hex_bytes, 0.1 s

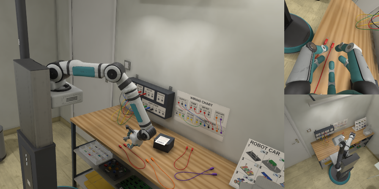R -10 832 1364, -43 64 63, 90 24 37, 43, tips 0 -29 146, 28 -9 147, 17 24 146, -17 24 146, -28 -9 147. Base. Camera 1688, 3 34 94, 100 -9 0

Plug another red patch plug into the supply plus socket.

80B807833800800800BA0800800800800800800800800800800800800800800800800800800
